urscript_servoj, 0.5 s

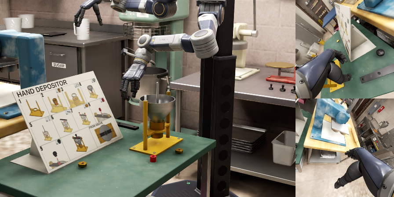R joints 61 95 -61 108 76 -90 45, 483 -239 1197, 0 0 -100, 100 0 0, 96, tips 15 -12 123, 21 106 124, 4 106 125, -13 107 122, -28 104 102. L joints 47 71 -106 110 29 -89 102, 472 204 936, 2 1 -100, -84 -54 -2, 42, tips 15 -18 124, 24 -74 125, 6 -76 125, -10 -40 65, -21 -39 59. Torso joints 644. Base. Camera 1233 1873 1419, -44 -86 -26, -89 45 0
servoj([1.0613, 1.6640, -1.0729, 1.8810, 1.3346, -1.5693, 0.7913]) # right
rq_move(0) # right
set_thumb([0.015, -0.012, 0.123]) # right
set_index([0.021, 0.106, 0.124]) # right
set_middle([0.004, 0.106, 0.125]) # right
set_ring([-0.013, 0.107, 0.122]) # right
set_little([-0.028, 0.104, 0.102]) # right
servoj([0.8290, 1.2476, -1.8435, 1.9146, 0.5125, -1.5618, 1.7739]) # left
rq_move(143) # left
set_thumb([0.015, -0.018, 0.124]) # left
set_index([0.024, -0.074, 0.125]) # left
set_middle([0.006, -0.076, 0.125]) # left
set_ring([-0.010, -0.040, 0.065]) # left
set_little([-0.021, -0.039, 0.059]) # left
set_torso([0.644])
set_base([0.000, 0.000, 0.0000])

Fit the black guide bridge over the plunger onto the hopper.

servoj([0.5569, 1.0793, -1.9129, 1.6589, 0.3869, -1.4715, 1.8675]) # left
rq_move(138) # left
set_index([0.024, -0.076, 0.125]) # left
set_middle([0.006, -0.077, 0.125]) # left
set_ring([-0.010, -0.040, 0.067]) # left
set_little([-0.021, -0.039, 0.060]) # left
